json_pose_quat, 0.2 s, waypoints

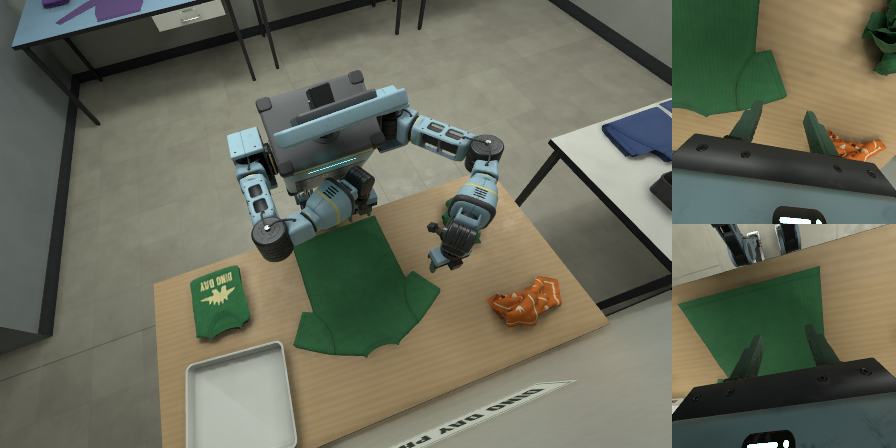R 291 46 175, -1 0 -100, 0 100 0, 58. L 565 224 175, -1 1 -100, 0 100 1, 58. Base. Camera 821 -157 1131, -48 10 -87, 33 94 -7
{"right": {"position": [0.291, 0.046, 0.175], "rotation": [0.005, -0.001, -1.000, 0.002], "gripper": 0.058}, "left": {"position": [0.565, 0.224, 0.175], "rotation": [0.003, 0.000, -1.000, -0.003], "gripper": 0.058}, "base": [0.000, 0.000, 0.000]}

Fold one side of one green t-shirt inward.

{"right": {"position": [0.276, 0.074, 0.143], "rotation": [0.006, -0.001, -1.000, -0.002], "gripper": 0.052}, "left": {"position": [0.576, 0.227, 0.139], "rotation": [-0.001, 0.000, -1.000, -0.003], "gripper": 0.052}}
